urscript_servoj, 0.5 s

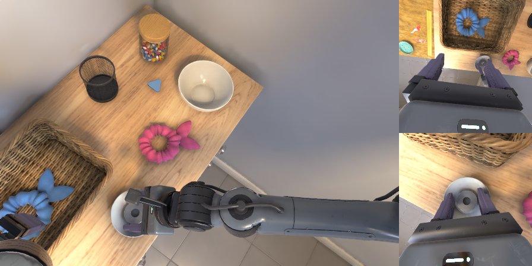R joints 4 -9 -27 63 2 -35 170, 481 53 32, 48 32 -81, 56 -83 0, 55. L joints 27 2 -18 80 58 -106 140, 566 205 250, 9 -9 -99, 1 -100 9, 94. Torso joints 786. Camera 426 72 717, 6 -37 -93, -81 -57 17
servoj([0.0750, -0.1601, -0.4626, 1.0952, 0.0271, -0.6167, 2.9637]) # right
rq_move(107) # right
servoj([0.4759, 0.0416, -0.3066, 1.3899, 1.0195, -1.8486, 2.4364]) # left
rq_move(0) # left
set_torso([0.786])

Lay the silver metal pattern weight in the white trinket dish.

servoj([0.0578, -0.1637, -0.4535, 1.1370, 0.0325, -0.6447, 2.9446]) # right
rq_move(109) # right
